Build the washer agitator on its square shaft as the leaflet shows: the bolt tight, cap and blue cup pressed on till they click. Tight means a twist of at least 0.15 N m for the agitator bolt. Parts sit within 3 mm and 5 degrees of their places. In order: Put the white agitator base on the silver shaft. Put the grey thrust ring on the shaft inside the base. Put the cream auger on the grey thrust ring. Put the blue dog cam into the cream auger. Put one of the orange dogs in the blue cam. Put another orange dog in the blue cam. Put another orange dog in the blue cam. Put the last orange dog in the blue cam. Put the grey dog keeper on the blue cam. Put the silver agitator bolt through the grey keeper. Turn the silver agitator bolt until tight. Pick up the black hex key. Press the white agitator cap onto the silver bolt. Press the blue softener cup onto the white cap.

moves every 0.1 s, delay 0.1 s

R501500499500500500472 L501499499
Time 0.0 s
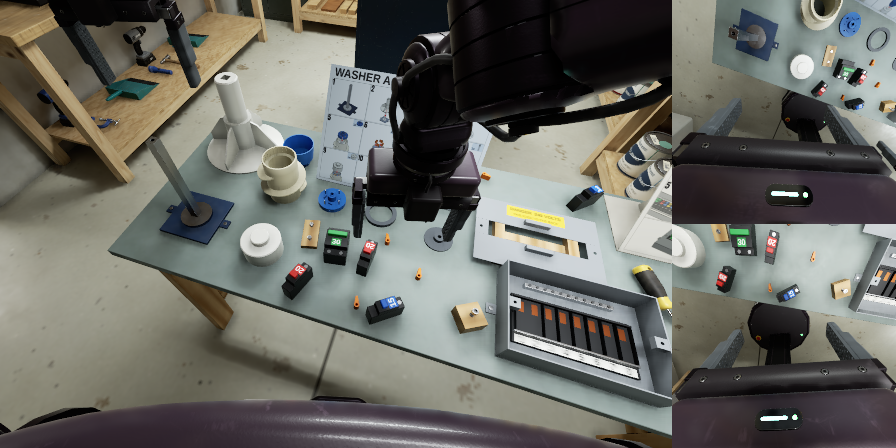C554 R522590309500600500600500495110e570481256 L437560352500600500600500495110e418493278

R503502504500505500500e503504511
R506507513500513500500e509511523
R509512524500521500500e514519534 L501500499
R512516531500528500500e516526541
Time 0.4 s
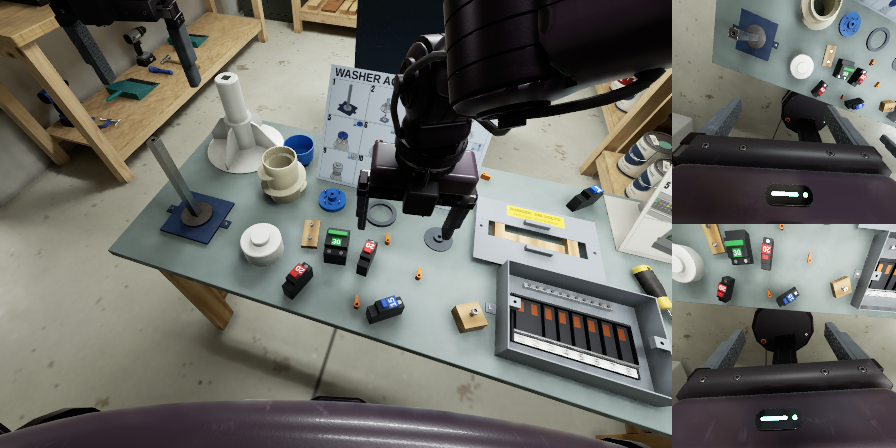C554 R524592313500600499598500481099e572483261 L437560352500600500600500495110e418493279

R514518535501532500500e515529542
R515520537501534500500e508527535
R515520538501536500500e504528532
R515519538501536500500e507535533 L500499497
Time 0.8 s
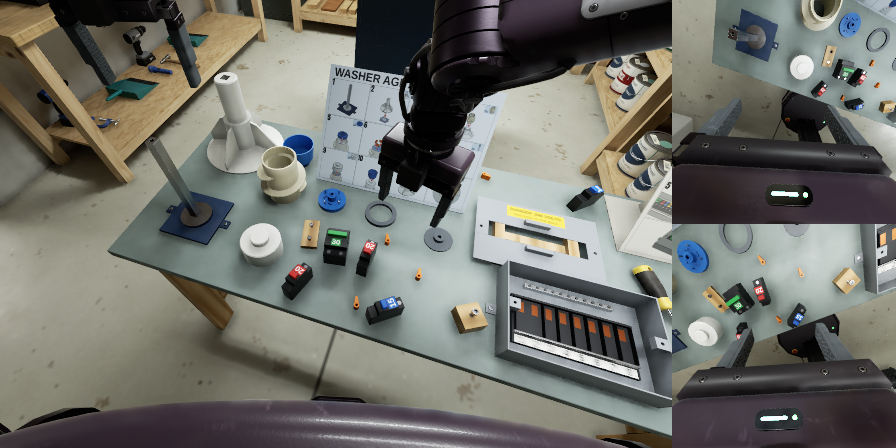C555 R530600329500600500577500436082e578495277 L437560352500600500600500495110e417493278

R515519539501535500500e509541533
R516520539500535500500e504540530
R516520539500535500500e499538526
R515520538501535500500e493533523
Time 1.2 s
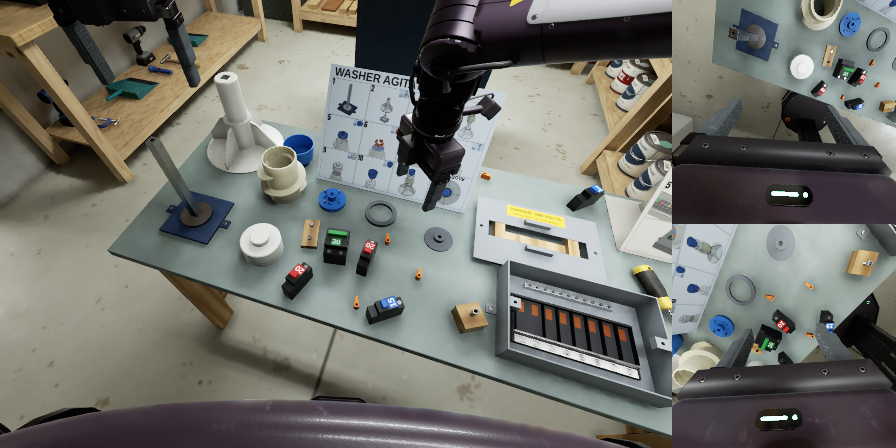C555 R537609347500600499531499405082e582511290 L437560352500600500600500495110e417493278

R514520538501535500500
R514519538501535500500
R513518536501533499500
R511515532501529499500
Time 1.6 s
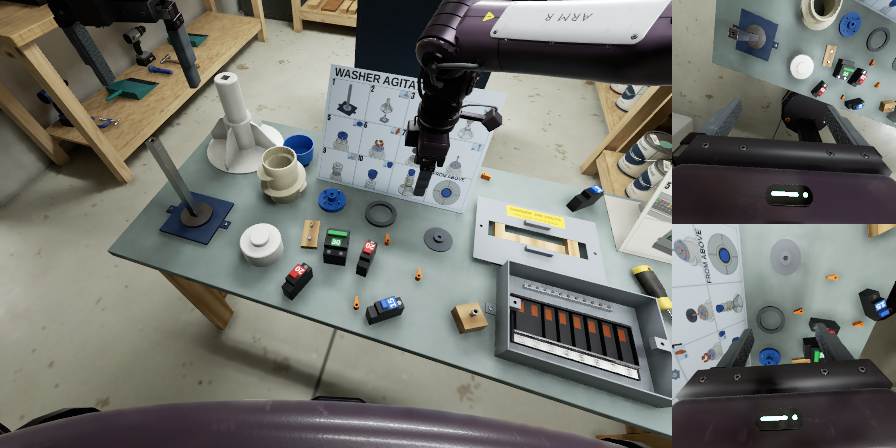C555 R543619365500600499477499403082e577525299 L437560352500600500600500495110e417493278

R509512526501524500500
R507508519501518500500
R504504510502510500500
R501501503
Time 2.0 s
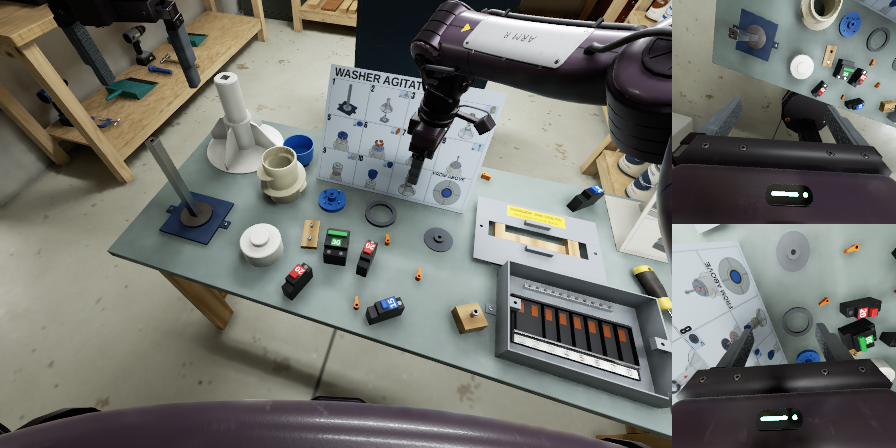C555 R547624375500600499447499416082e568534304 L437560351500600500600500495110e417493277

hold
R500499498500500500500
hold
hold
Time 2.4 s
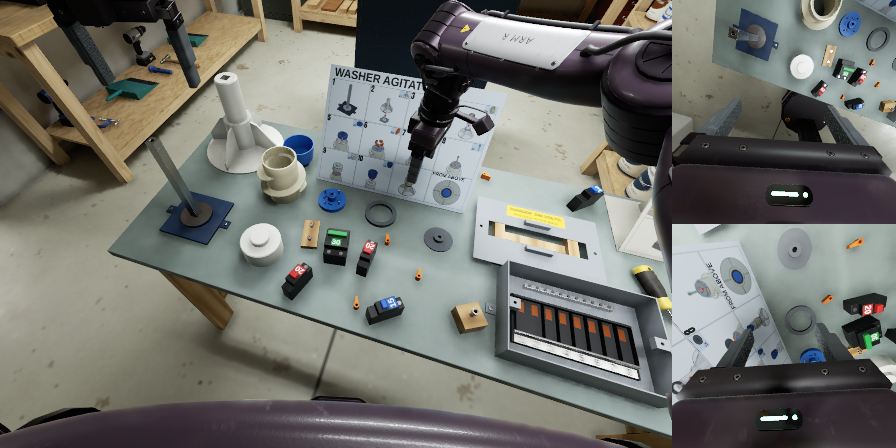C555 R547624376500600500445500416082e568535305 L437560351500600500600500495110e417493277

R501497498 L500497499
R501491498e496494501 L501490498e504493504
R501482498e496486501 L501482498e503484504
R501475498e495481501 L501476498e504479504
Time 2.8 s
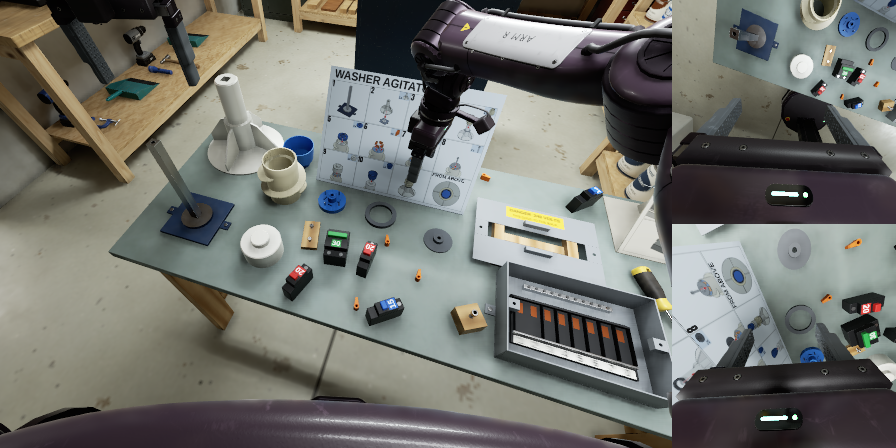C555 R547624376500600500445500416082e568536304 L437559351500600500600500495110e418494277

R501473497e495480501 L500473498e507478504
R500475498e495481501 L500475499e506479504
R500478498e495482501 L501478499e504480504
R500481498e495483502 L501480499e503481504
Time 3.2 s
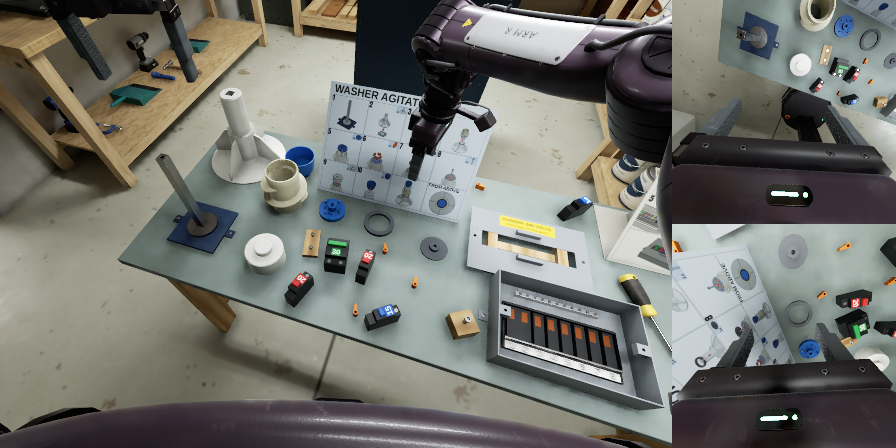C555 R547622376500600500445500416082e568535304 L436558352500600500600500495110e418493277

R501482498e495484502 L501482498e502482504
R501486498e495487502 L500486498e499484505
R501493498
hold
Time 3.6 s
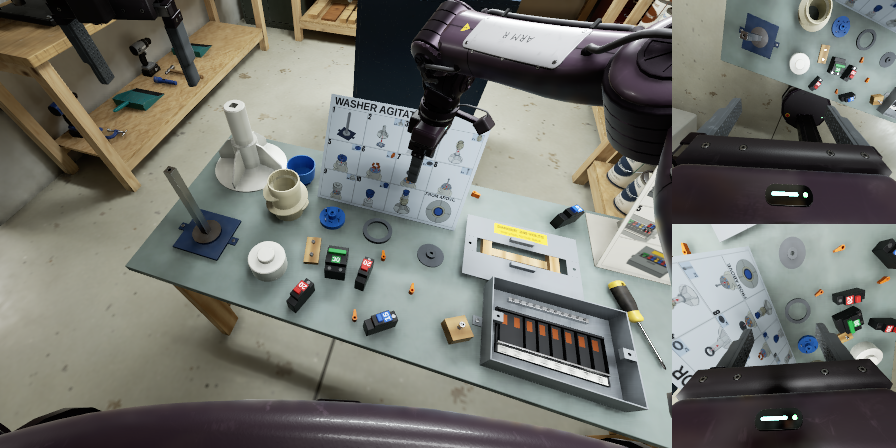C555 R547624376500600500445500416082e568536304 L436559351500600500600500495110e417494277

hold
hold
hold
hold
B503503502
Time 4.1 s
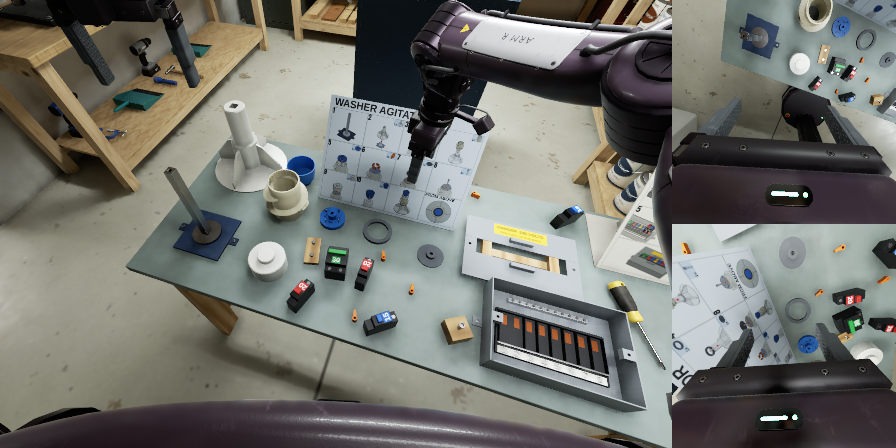C555 R547624376500600500445500416082e568535304 L436560351500600500600500495110e417493277

B509508505
B515514509
L497502502 B521520513
B526526517
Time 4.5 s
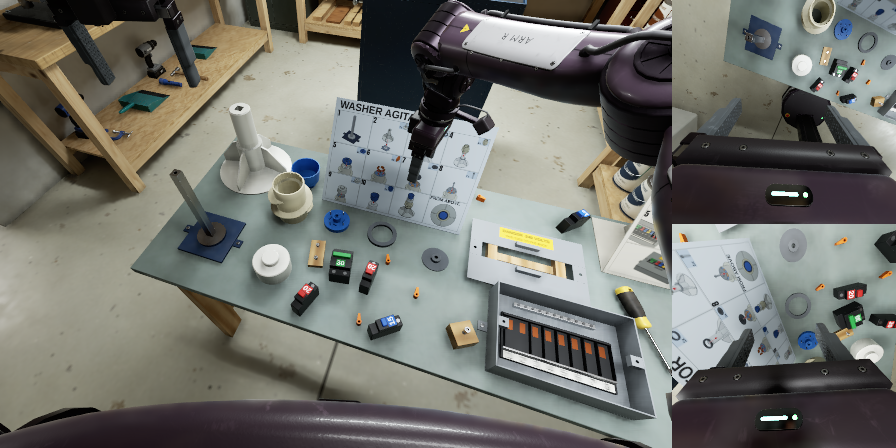C554 R547624377500600500445500416082e566535306 L436559352500600500600500495110e416493279

B531530520
B535533522
B538537524
B539539525
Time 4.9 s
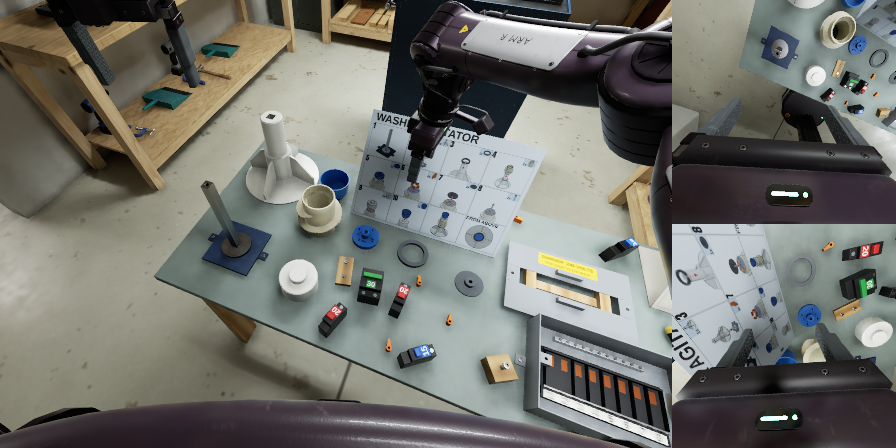C555 R547624376500600500446500416082e564535308 L436560352500600500600500495110e415493279

B541541526
B543542527
B543542527
B542541527
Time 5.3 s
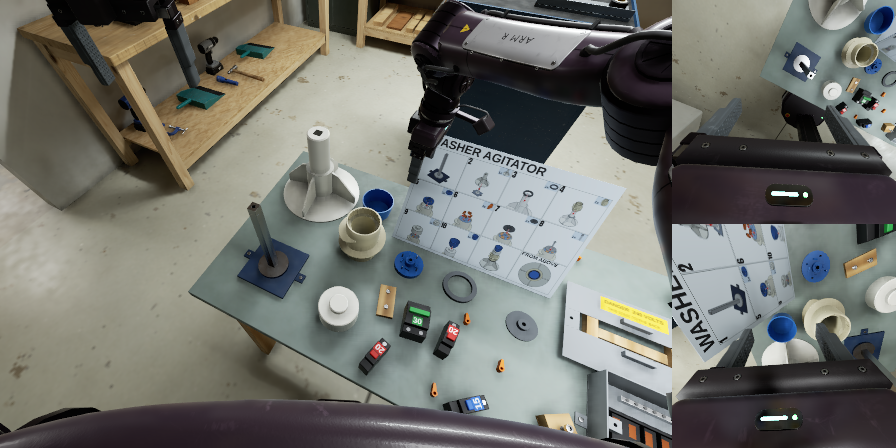C555 R547624376500600500445500416082e567535305 L436559351500600500600500495110e417493277

B540539526
B537536524
B534533522
B530529519
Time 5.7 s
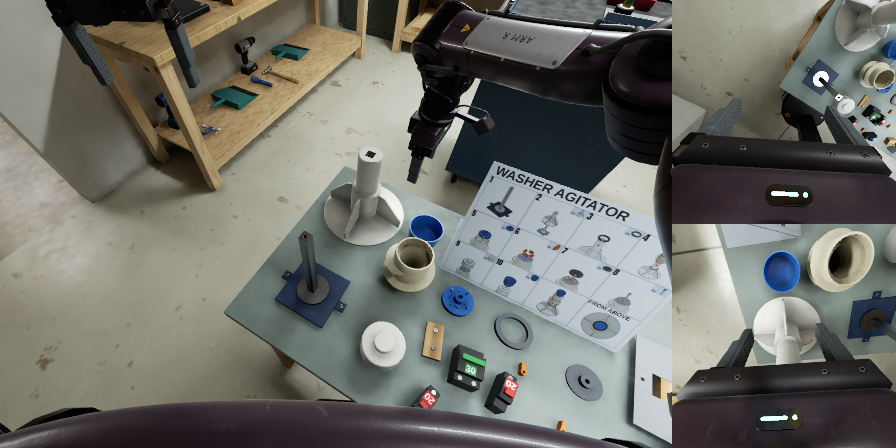C555 R547624375500600500446500416082e568535304 L437560351500600500600500495110e417493276

B525525516
B520519512
B515514509
B508508506
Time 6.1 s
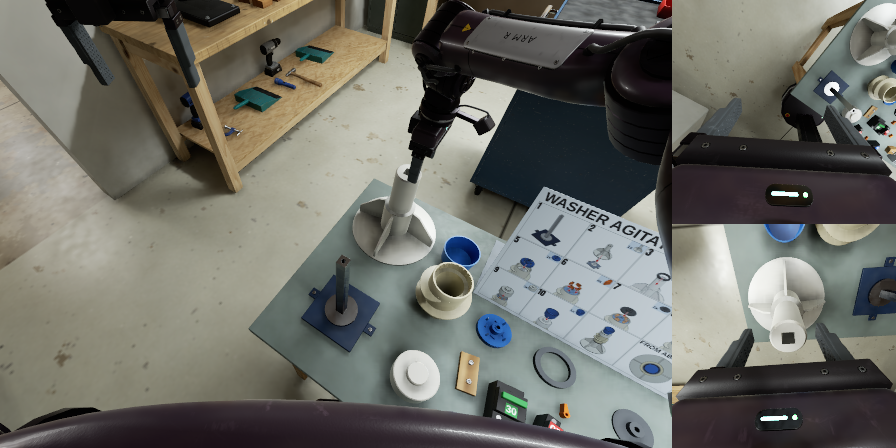C555 R548624375500600500445500416082e569535303 L437560351500600500600500495110e418493276

hold
hold
hold
hold
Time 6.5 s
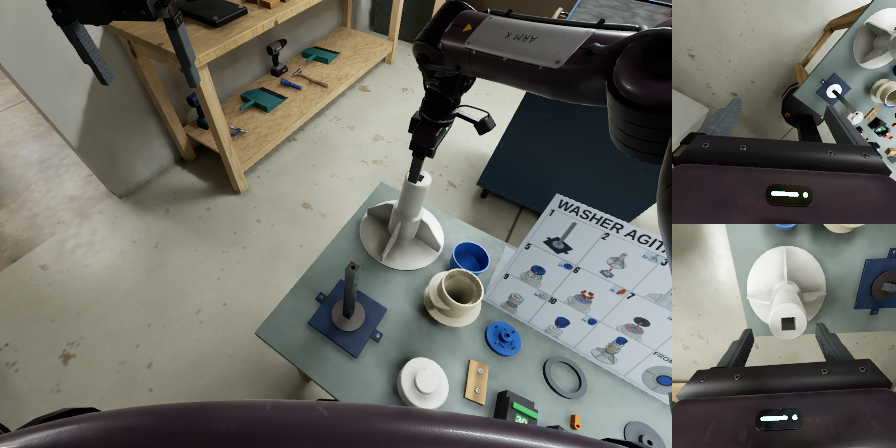C555 R548624375500600500446500416082e569535303 L437560351500600500600500495110e418493276

hold
hold
hold
hold
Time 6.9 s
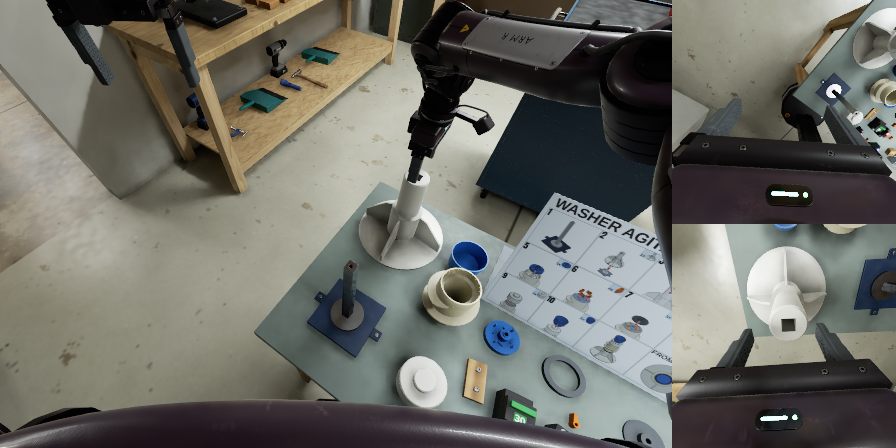C555 R547624376500600500445500416082e568535304 L437560351500600500600500495110e417493277

hold
hold
R499508495
R498518493
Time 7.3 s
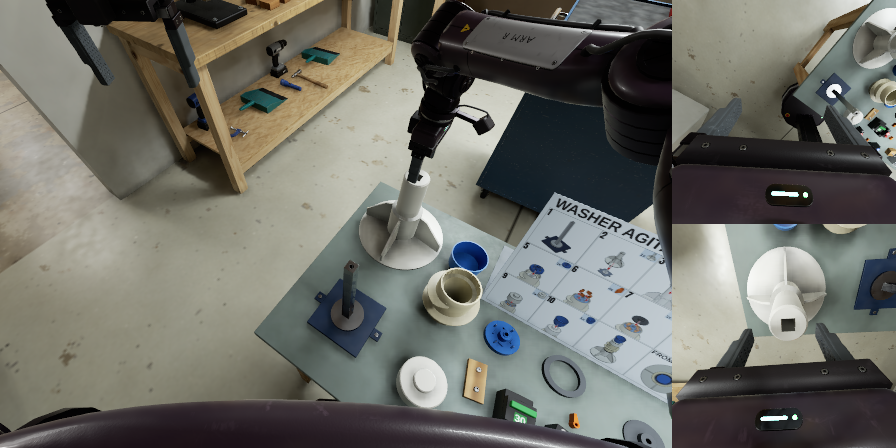C555 R547624376500600500445500416082e568535305 L436559351500600500600500495110e417493277

R499523494
R501524496
R501524497
R501522498e496522504
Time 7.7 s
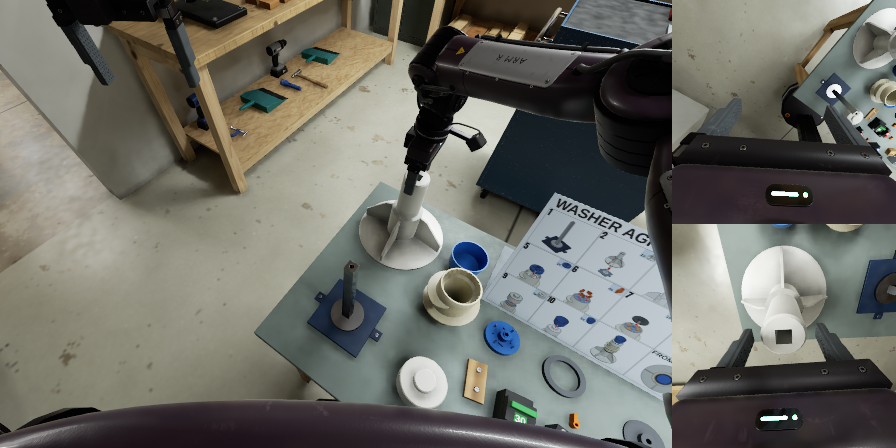C555 R547634374500600500446500416082e569539305 L436560351500600500600500495110e417493277

R500518498
R501513498
hold
R501500498
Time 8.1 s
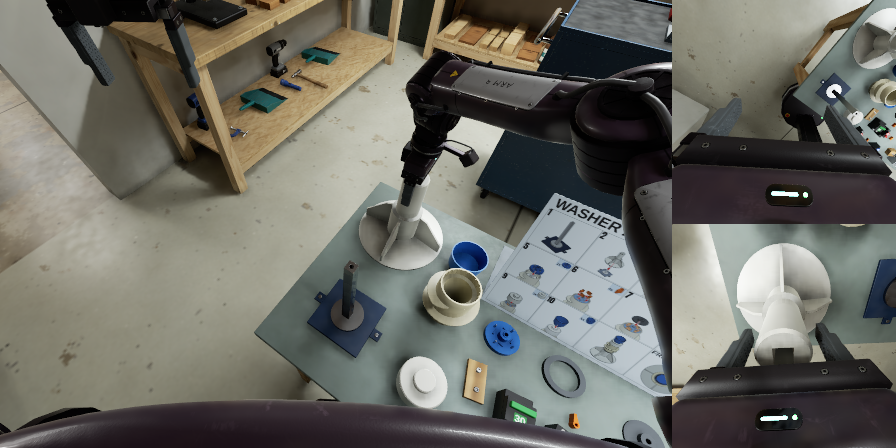C555 R547642374500600500445500416082e568546306 L436560351500600500600500495110e417493277

hold
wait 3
R500499497
R501499496
hold
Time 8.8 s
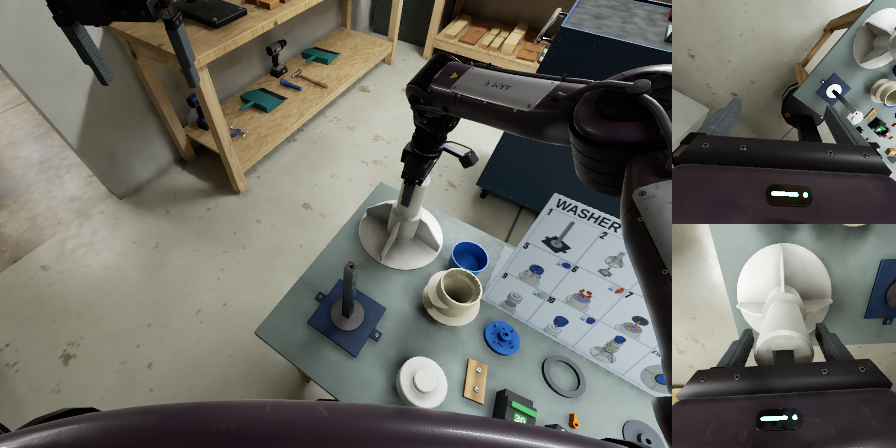C555 R547643374500600500445500416082e568546306 L436560351500600500600500495110e417493277

hold
hold
R500499498500500500460
R500499498500500500460
R501499498500500500460
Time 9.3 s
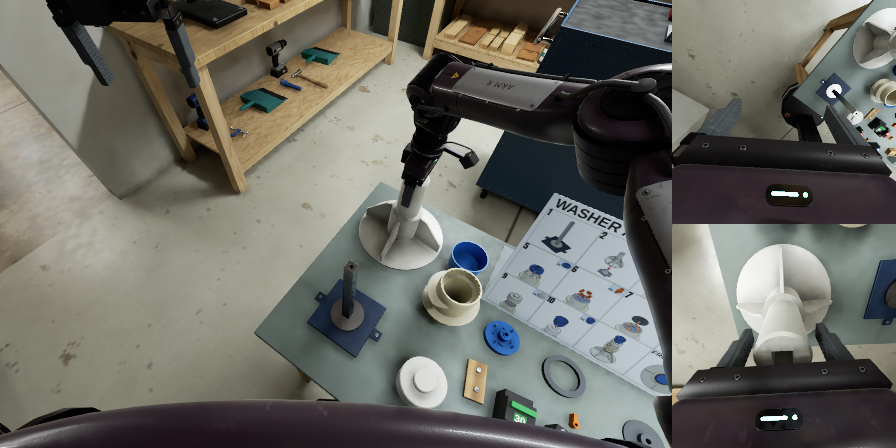C555 R547642374500600500446500416082e569546306 L436560351500600500600500495110e417493277

hold
R501499498500500500460
R500499497500500500460
R500497497500500500490
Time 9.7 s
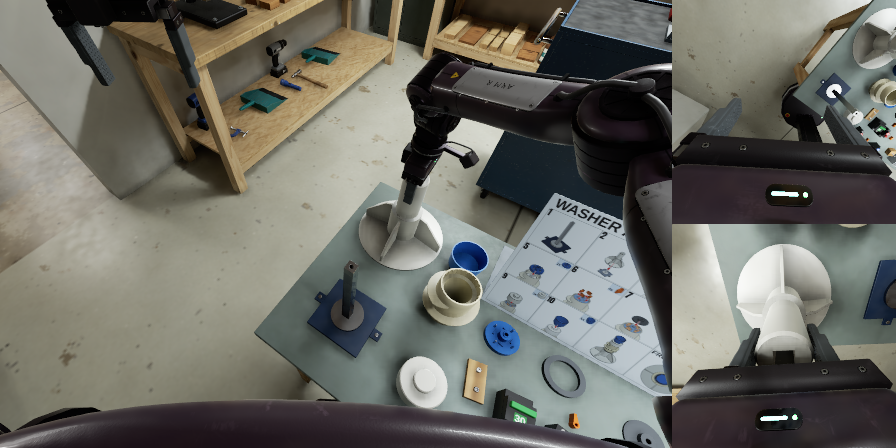C555 R547642374500600500446500416060e569546306 L436560351500600500600500495110e417493277

R500484498500500500490
R501467497500500500490
R500449494
R499438489
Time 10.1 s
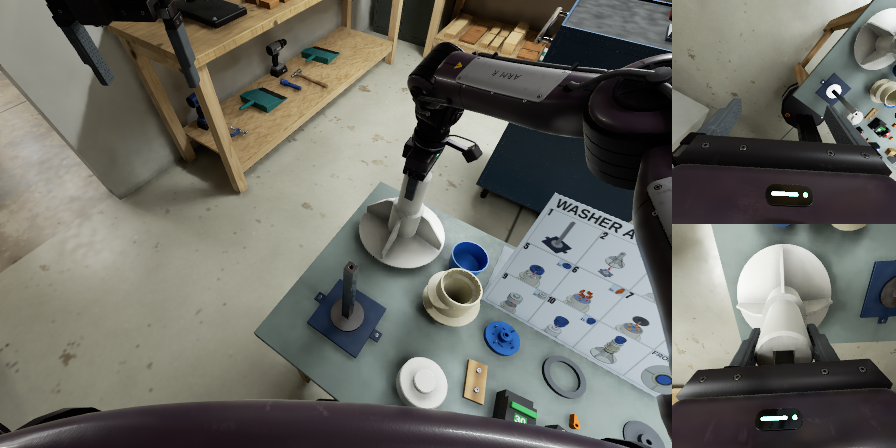C555 R547639373500600499446500416060e570542305 L436560351500600500600500495110e417493277

R498436484
R497440478e512463485
R496445471e513460480
R496448465e513458475
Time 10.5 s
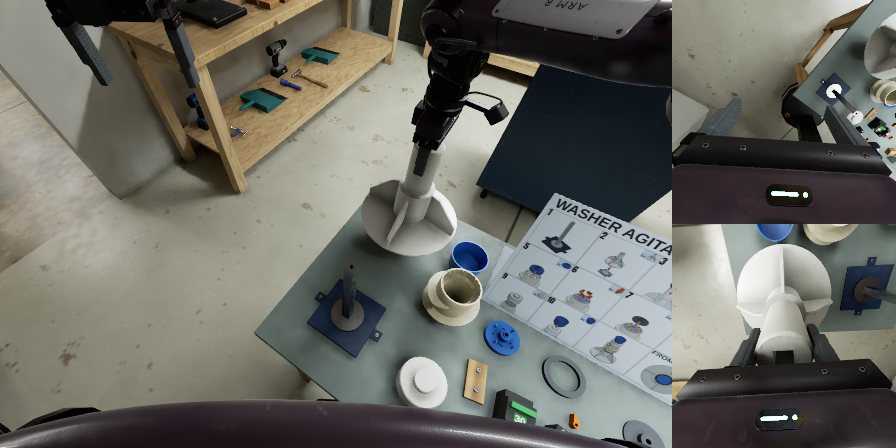C555 R546611367500600500446500416060e576526299 L436560351500600500600500495110e417493277

R495452458e514461472
R494455455501501500500e513463469
R494460454e512469469
R494464457e509472469
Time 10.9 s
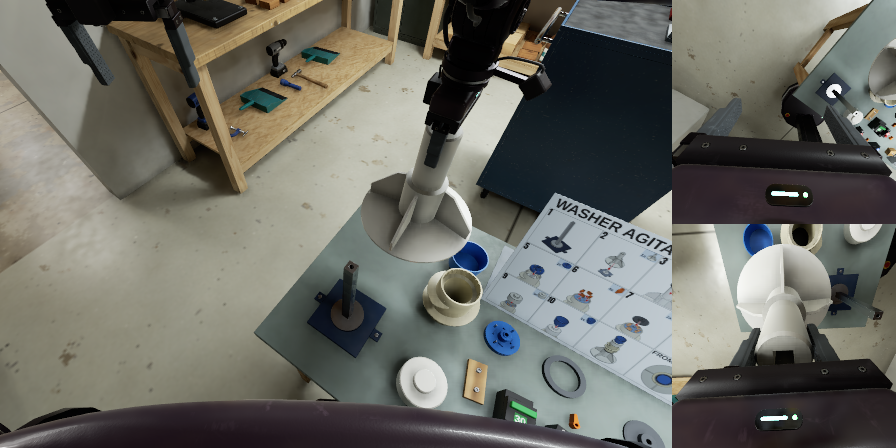C555 R544592352500600500445500416060e584508286 L436560351500600500600500495110e417493277

R495469463e506478474
R496474469e506486480
R496480476e503489483
R497484483e498488485
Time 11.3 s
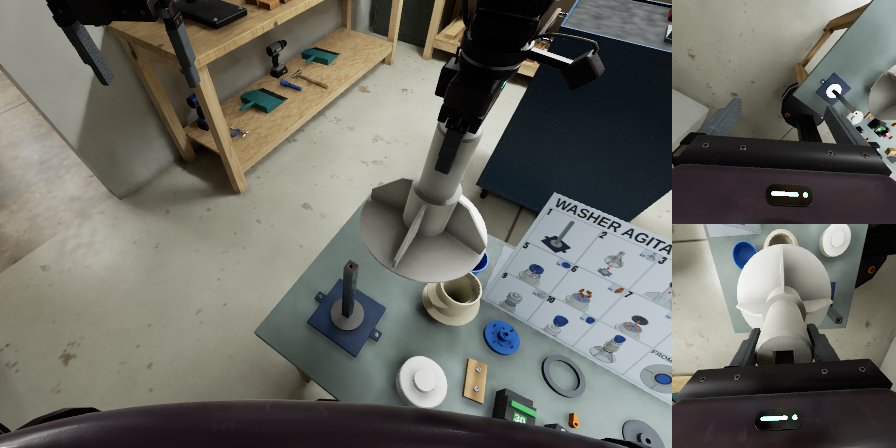C555 R542577334500600501445501417060e589498274 L436560352500600500600500495110e417493278

R499490491e497492491
Re497497498
hold
hold
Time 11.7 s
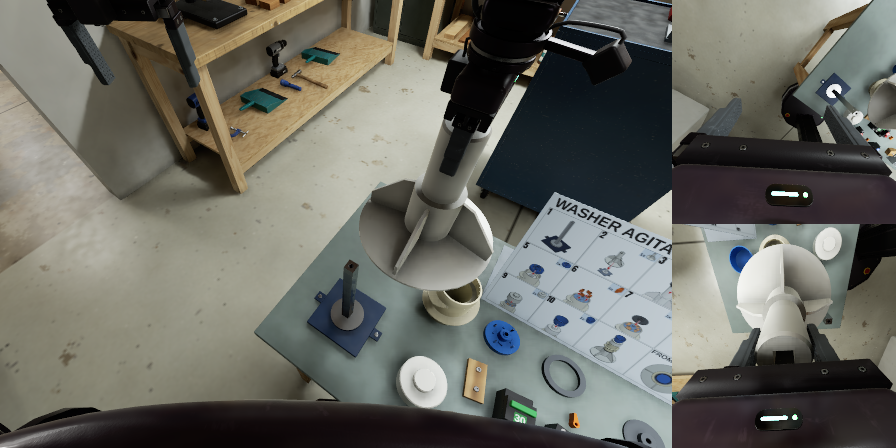C555 R541573330500600501445501417060e589495270 L436559352500600500600500495110e417493278

R500497498
hold
hold
hold
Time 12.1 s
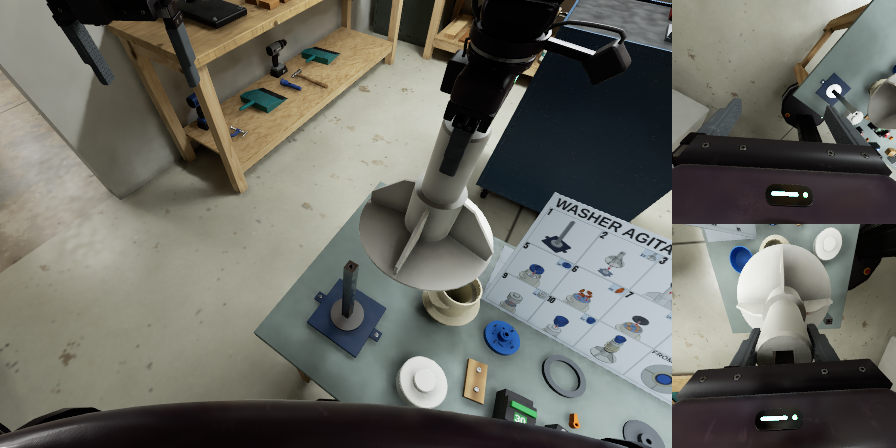C555 R541573330500600500445501417060e588495269 L436559352500600500600500495110e417493277

R487498492
R472499485
R458499478500499501500
R450499475
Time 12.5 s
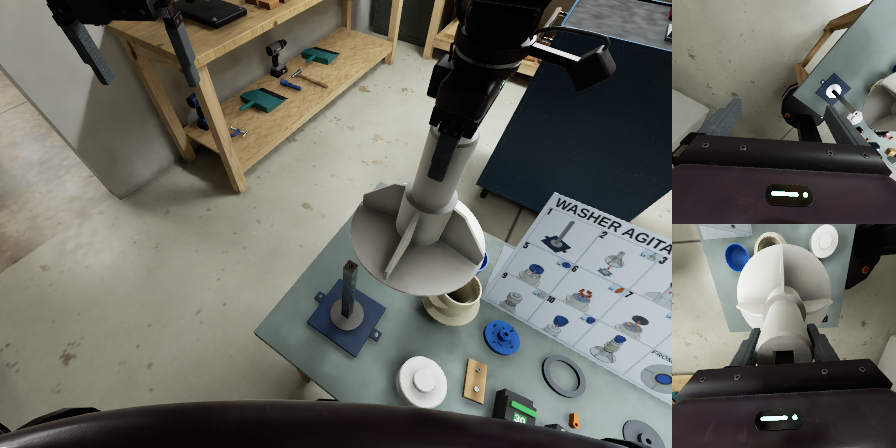C555 R535574327500600501445501417060e587495270 L436559352500600500600500495110e417493277

R450499474e475496511
R456500477e474496510
R467500482500499500500e478498509
R477502487e484500508
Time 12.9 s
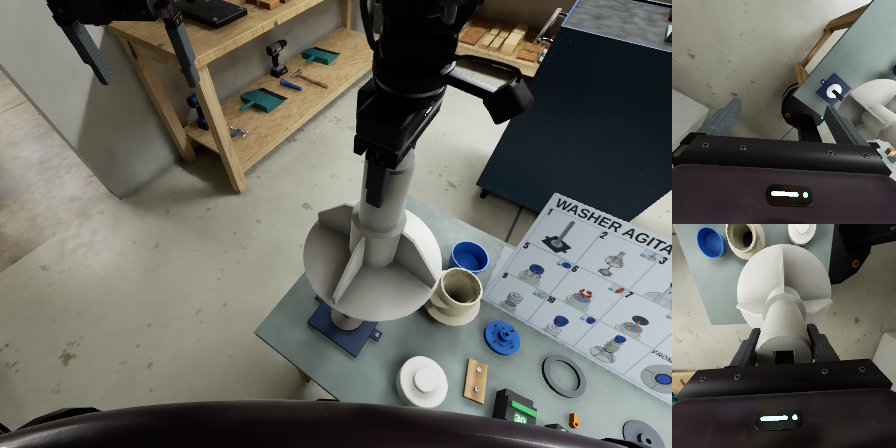C555 R514575317500600501445500416060e579494275 L437560352500600500600500495110e418493278

R488504492e490502506
R497505496e496503505
R500505498e497503505
R501505498e498503505
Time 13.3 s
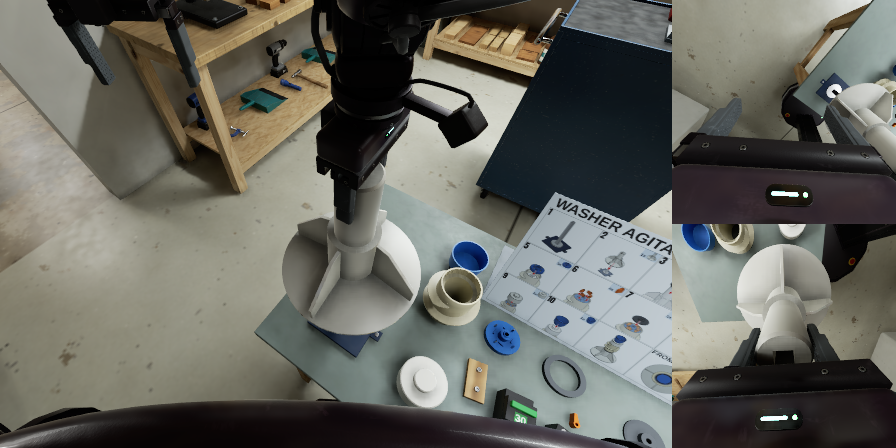C555 R507578313500600501446500416060e575494277 L437560352500600500600500495110e418493278

R501506498e498503504
R501506498e498503504
Re499503503
hold
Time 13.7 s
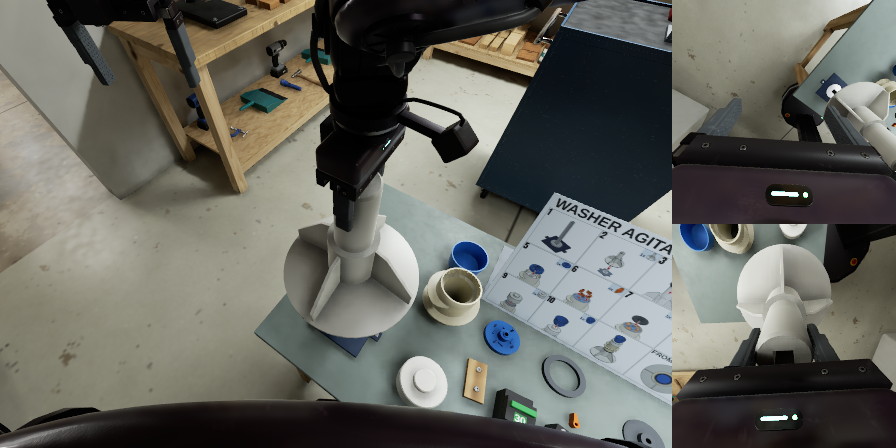C555 R507581313500600501446501416060e574495279 L437560352500600500600500495110e417493278

R501497498499500501500
hold
R500500498
R500511498
